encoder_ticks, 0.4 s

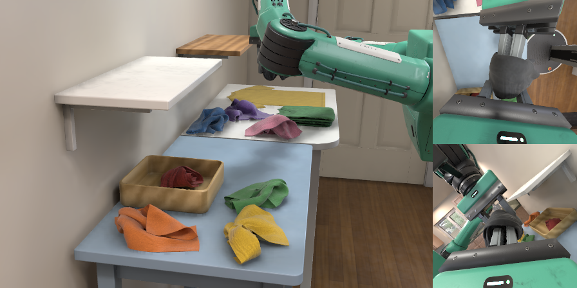R joints 82 61 -84 125 24 13 95, 518 -69 1099, 25 96 13, 84 -15 -52, 8. L joints 104 14 -78 92 106 -100 -22, 522 -42 1083, -1 -7 -100, -97 25 0, 44. Torso joints 536. Base. Camera 376 1408 1328, 19 -93 -31, -98 -21 1
2979,2741,1092,3468,2316,2199,3128,8,3228,2203,1165,3097,3250,905,1796,44,536,0,0,2048

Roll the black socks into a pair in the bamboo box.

2979,2741,1092,3468,2316,2199,3128,9,3227,2203,1165,3093,3249,906,1792,44,536,0,0,2048
